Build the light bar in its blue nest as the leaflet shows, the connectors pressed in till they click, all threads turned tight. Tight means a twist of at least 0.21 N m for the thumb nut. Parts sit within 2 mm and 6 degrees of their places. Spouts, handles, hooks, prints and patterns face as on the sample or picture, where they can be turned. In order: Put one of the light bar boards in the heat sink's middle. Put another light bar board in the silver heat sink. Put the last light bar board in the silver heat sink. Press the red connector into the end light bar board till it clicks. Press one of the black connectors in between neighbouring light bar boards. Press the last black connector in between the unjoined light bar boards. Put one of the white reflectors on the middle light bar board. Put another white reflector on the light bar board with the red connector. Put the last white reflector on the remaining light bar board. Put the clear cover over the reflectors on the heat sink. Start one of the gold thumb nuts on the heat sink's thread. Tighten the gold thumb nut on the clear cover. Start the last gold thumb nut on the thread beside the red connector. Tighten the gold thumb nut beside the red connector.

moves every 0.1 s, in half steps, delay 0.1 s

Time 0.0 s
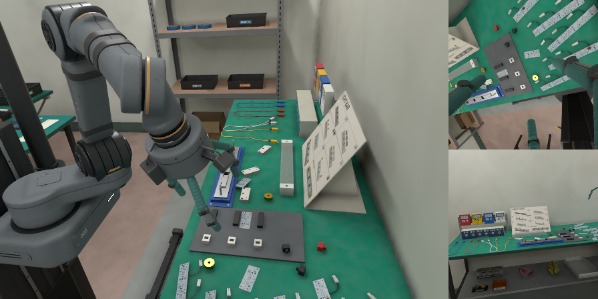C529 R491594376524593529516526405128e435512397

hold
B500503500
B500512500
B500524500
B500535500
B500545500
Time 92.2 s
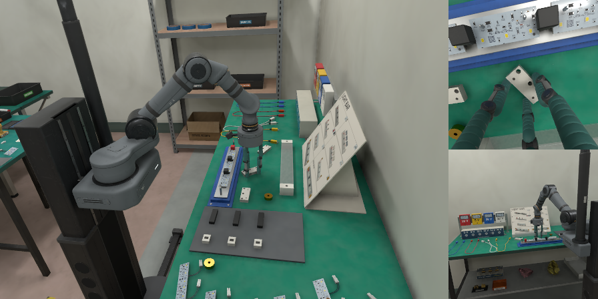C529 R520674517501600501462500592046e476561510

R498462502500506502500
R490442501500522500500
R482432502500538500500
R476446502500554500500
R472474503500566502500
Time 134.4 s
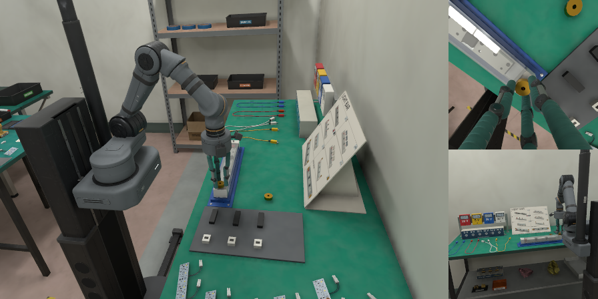C529 R489657477500600500593500463028e445547492

R500500500500610498500
R500500500498610500500
R500500500500610500500
R500500500500608498500
R500500500500608498500e496504500
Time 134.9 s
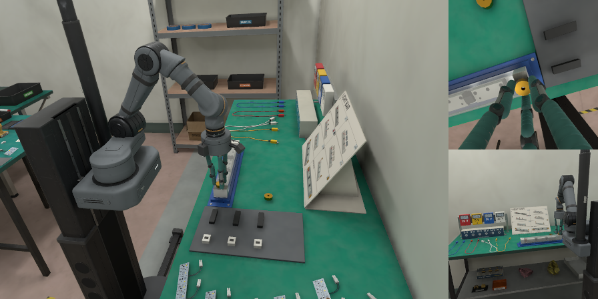C529 R489657476500600500515500401028e444547492

R500500498500602498500
R500500498500564498500
hold
hold
hold
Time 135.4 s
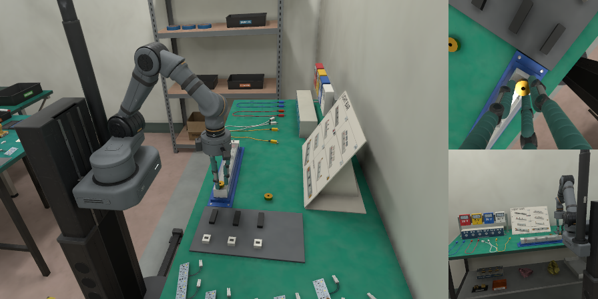C529 R489657476500600500457500410028e444548492

R500500498500500500510
R500500498500500500507
hold
hold
R500500504500476500500
R500500504498432500500
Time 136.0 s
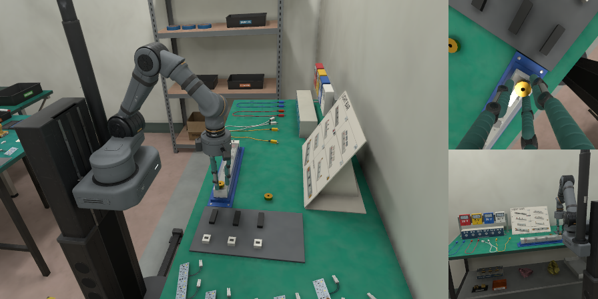C529 R489657476500600500457500410035e444548492

R502500502498400500500e494504503
R502500500500390500500
R498500500500390500500
R500500500500390500500
R500500500500390502500
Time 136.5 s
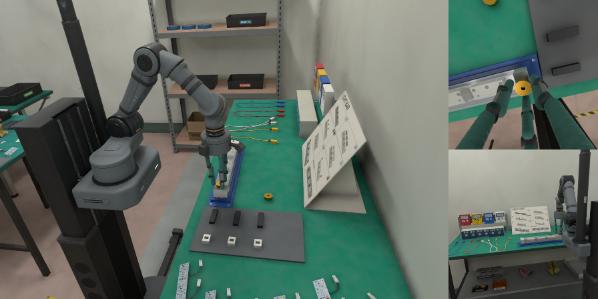C529 R489657476501600499541499409035e444548493

R500500498500390502500
R500500500500390500500e496504500
R500500500500390500500
R500498500500390500500
R500500500500390500500
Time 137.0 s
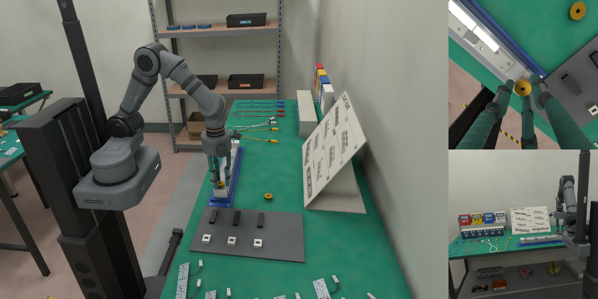C529 R489657476501600499599499490035e444548493

R500502500500390502500
R500500500500390502500
R500500500500390500500e496502500
R500500500500390500500
R500500500500390500500
